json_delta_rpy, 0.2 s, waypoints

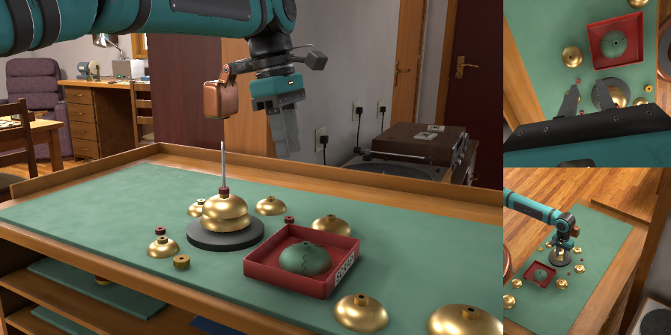R 790 -63 168, -1 -20 -98, -100 3 0, 33. Camera 137 -337 341, 85 45 -28, 47 -89 -1

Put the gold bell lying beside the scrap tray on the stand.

{"arm": {"position": {"x": 27.8, "y": -48.1, "z": -46.2}, "rotation": {"roll": 6.7, "pitch": -0.3, "yaw": -9.1}}}
